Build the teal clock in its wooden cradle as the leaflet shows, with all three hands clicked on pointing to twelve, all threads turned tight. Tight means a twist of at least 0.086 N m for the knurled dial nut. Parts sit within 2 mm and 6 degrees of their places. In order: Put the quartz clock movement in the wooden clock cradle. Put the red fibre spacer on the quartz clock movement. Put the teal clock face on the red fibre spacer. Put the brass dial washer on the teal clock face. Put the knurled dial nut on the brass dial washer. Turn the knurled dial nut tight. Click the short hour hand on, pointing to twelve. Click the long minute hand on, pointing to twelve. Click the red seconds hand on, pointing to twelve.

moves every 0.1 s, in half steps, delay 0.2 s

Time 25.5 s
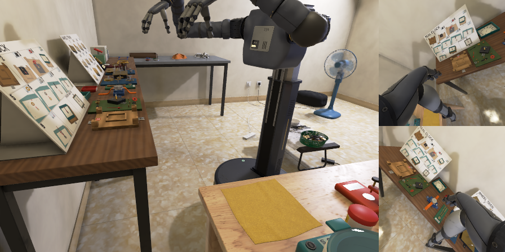C523 R460503545500600500413500450096t515488623i521606624m504606625r487607622l472604602e490502621 L504504449500600500587500550096t515512623i521394624m504394625r487393622l472396602e584499427

hold
B504500502
B513500508
B525500517
B538501525
L493506491 B548501532
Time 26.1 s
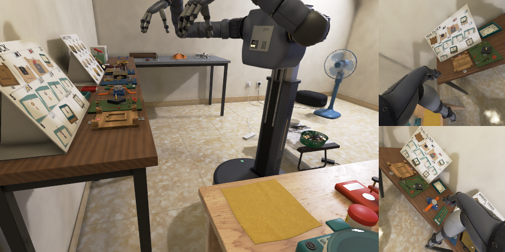C523 R456503539500600500415499448096t515488623i521606624m504606625r487607622l472604602e484502616 L503504444499600499585501552096t515512623i521394624m504394625r487393622l472396602e583499424

R495504492 B556502536
L500502496 B561502539
B563502540
B561502539
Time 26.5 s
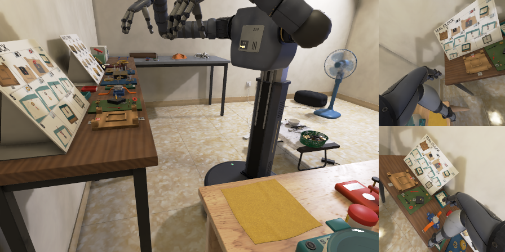C523 R441503513500600500420500440096t515488623i521606624m504606625r487607622l472604602e466502597 L496504423500600500580500560096t515512623i521394624m504394625r487393622l472396602e579499413

B557502538
B551502533
B542501527
B530501518
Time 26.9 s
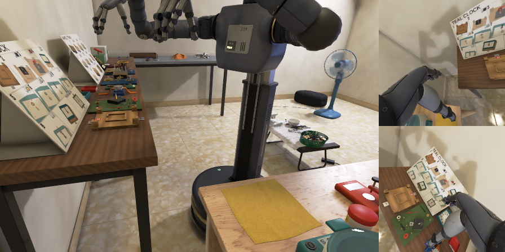C523 R424504476500600500428500431096t515488623i521606624m504606625r487607622l472604602e436502558 L490505393500600500572500569096t515512623i521394624m504394625r487393622l472396602e574500392

R503496508 L501496508 B518501511
hold
hold
L504496504
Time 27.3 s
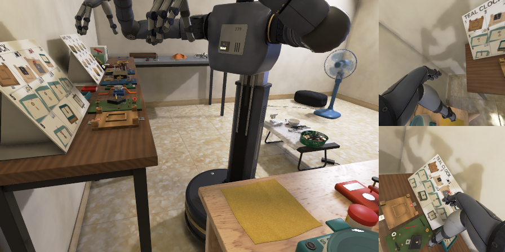C523 R419504464500600500431501428096t515488623i521606624m504606625r487607622l472604602e428502547 L488505384500600500569500572096t515512623i521394624m504394625r487393622l472396602e572500386

hold
hold
hold
hold
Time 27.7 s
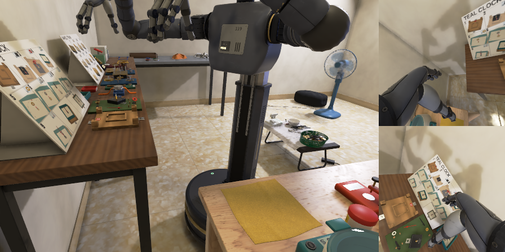C523 R420503465500600500431500428096t515488623i521606624m504606625r487607622l472604602e428502547 L489504385500600500570500572096t515512623i521394624m504394625r487393622l472396602e572499386

hold
hold
Ri501500500r500495501
Rm501500500r500472499l501485506
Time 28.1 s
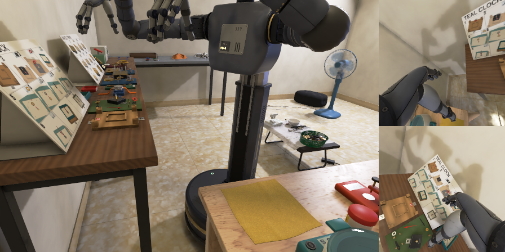C523 R420503465500600500431500428096t515488623i521606624m504606625r487607622l472604602e428502547 L489504385500600500569500572096t515512623i521394624m504394625r487393622l472396602e572499386

Ri502500500m502500500r501440477l505454502
Rr502443452l507438477
Rr506470449l506455454
Rr502493473l504484459
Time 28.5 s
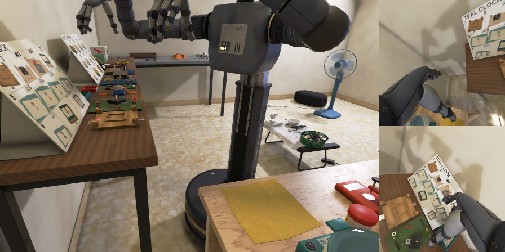C523 R420503465500600500431500428096t515488623i523605624m505606625r485556609l472569608e428502547 L489504385500600500569500572096t515512623i521394624m504394625r487393622l472396602e572500386

hold
Rr500500496l501500495
R500506502t500506501i500490501m500493500l501500498
R501520510500496500500t500512501i500486501m500488500
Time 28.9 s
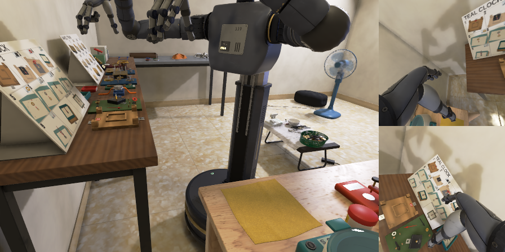C523 R420503465500600500431500428096t515488623i523606624m506606625r491539570l478539561e428502547 L489504385500600500569500572096t515512623i521394624m504394625r487393622l472396602e572500386

R500540518500492500500t500512501i501492500m500488500l500501499
R502562528500488500500t500506500i501496500m500495500
R501580538500486500500i500499500
R502592542500484500500t500510501i499493501m500495500r499500498l500500499
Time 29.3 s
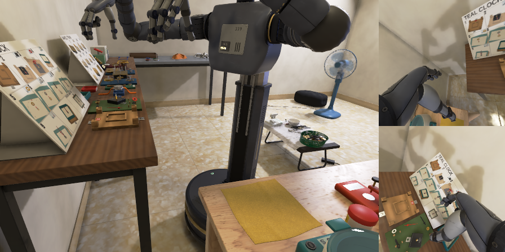C523 R420512468500600500435500424078t515500624i524593625m506594625r491540566l479539560e429506555 L489504385500600500569500572096t515512623i521394624m504394625r487393622l472396602e572500386

R502594542500484500500t500503500i500499500m500499500r499500500l500500499
R503596538500484500500t500499500m500498500l501500500
R501598534500484498500t500496500r500500501l500500501
R501598530500482498500t500498500
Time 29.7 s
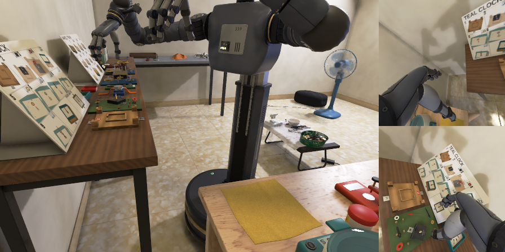C523 R420532477499600500444500417072t515504625i524590626m506592625r490540566l479539559e434511573 L489504385500600500569500572096t515512623i521394624m504394625r487393622l472396602e572500386

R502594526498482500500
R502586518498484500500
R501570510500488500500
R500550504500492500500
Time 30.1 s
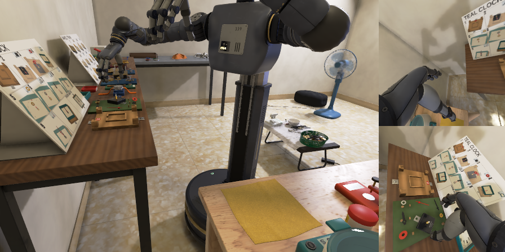C523 R421550482500600500454500411074t515502625i524591625m506591625r490540566l478539560e439512583 L489504385500600500569500572096t515512623i521394624m504394625r487393622l472396602e572500386

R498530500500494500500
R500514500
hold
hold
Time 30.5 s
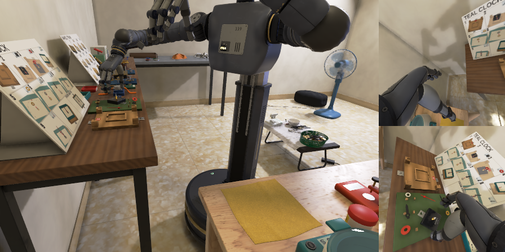C523 R420560483500600500460500409074t515502625i524591625m506591625r490540566l478539560e440513585 L489504385500600500569500572096t515512623i521394624m504394625r487393622l472396602e572500386

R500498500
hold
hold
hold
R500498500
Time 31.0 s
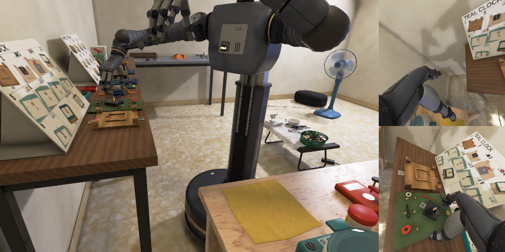C523 R421560483500600500459500409074t515502625i524591625m506591625r490540566l478539560e440513585 L489504385500600500569500572096t515512623i521394624m504394625r487393622l472396602e572500386

hold
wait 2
R501498492500498500500
R499494484500496500500
R498496472500494500500
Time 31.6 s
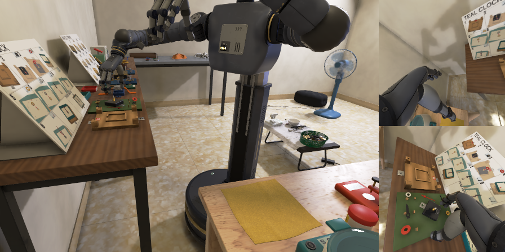C523 R421559483500600500460500408074t515502625i524591625m506591625r490540566l478539560e440513585 L489504385500600500569500572096t515512623i521394624m504394625r487393622l472396602e572500386

R499498464500494500500
R500504472500494500500
R500506482
R501504492500498502500
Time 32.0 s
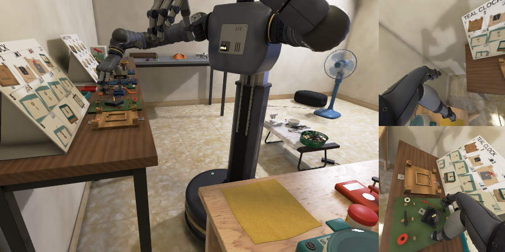C523 R420559476501600500464500407074t515502625i524591625m506591625r490540566l478539560e438517579 L489504385500600500569500572096t515512623i521394624m504394625r487393622l472396602e572500386

hold
hold
R500500500
R500502500
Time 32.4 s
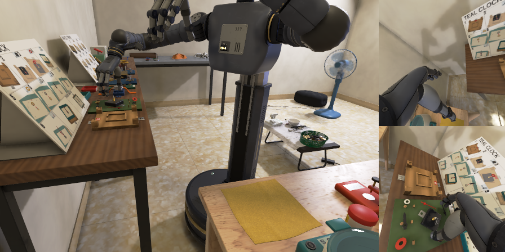C523 R420560475500600500465500406074t515502625i524591625m506591625r490540566l478539560e438518578 L489504385500600500569500572096t515512623i521394624m504394625r487393622l472396602e572499386

R500514500
R500526500
R500534500
R500538502
R500534500
